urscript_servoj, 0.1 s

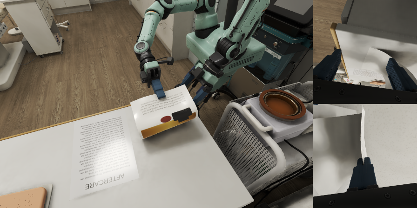R joints -21 76 32 54 37 30 -14, 419 378 906, 0 97 -26, 0 26 97, 2. L joints 39 2 3 143 -43 -19 3, 283 341 836, 62 0 -79, 0 100 0, 94. Torso joints 283. Camera 553 759 1308, -20 -64 -74, -95 33 -3
servoj([-0.3667, 1.3293, 0.5531, 0.9410, 0.6445, 0.5296, -0.2406]) # right
rq_move(250) # right
servoj([0.6777, 0.0425, 0.0594, 2.5003, -0.7503, -0.3313, 0.0526]) # left
rq_move(0) # left
set_torso([0.283])

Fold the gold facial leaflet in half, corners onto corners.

servoj([-0.3690, 1.3321, 0.5518, 0.9362, 0.6437, 0.5317, -0.2392]) # right
rq_move(255) # right
